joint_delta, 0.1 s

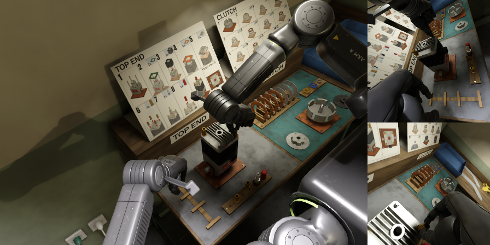R joints 116 0 -117 98 105 -98 166, 386 -34 1081, 1 0 -100, 19 -98 0, 1, tips 16 36 124, 16 58 125, 7 45 63, -11 43 56, -22 42 50. L joints 104 81 -102 129 102 -54 -16, 338 237 1092, 0 0 -100, -50 87 0, 13, tips 15 -27 124, 15 -67 126, 7 -43 74, -10 -40 66, -21 -39 60. Torso joints 392. Base. Camera -42 435 1787, 58 -37 -72, -62 -78 -10

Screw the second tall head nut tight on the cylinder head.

R500501502502493501482499t502508498i501494498m500500500r500500500l500500500 L500500500499500500499500t500500500i500500500m500500500r500500500l500500500 B500500500
